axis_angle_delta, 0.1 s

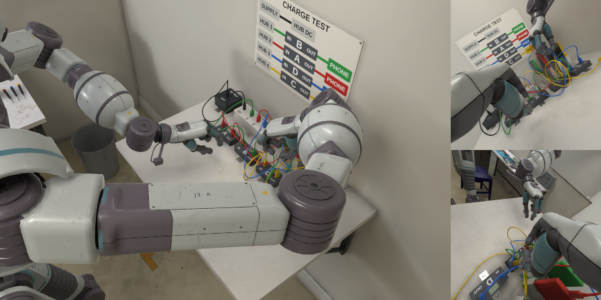R 717 -104 946, -1 1 -100, -42 91 1, 4, tips 24 41 133, 27 76 135, 9 54 93. L 611 89 892, 55 -15 -82, -79 22 -57, 10, tips 21 -37 153, 23 -79 155, 8 -55 93. Base. Camera 73 -696 1882, 41 55 -73, 80 -60 0

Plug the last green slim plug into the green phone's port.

right position: 0.1 -0.1 -0.9; rotation: -0.60 -0.80 0.00 0.5; thumb: 0.0 0.0 -0.1; index: 0.0 -0.1 0.0; middle: 0.0 0.0 0.0
left position: 0.0 0.0 0.0; gripper: 1.0; thumb: 0.0 0.0 0.1; index: 0.0 0.0 0.0; middle: 0.0 0.0 0.0
base: 0.0 0.0 0.0
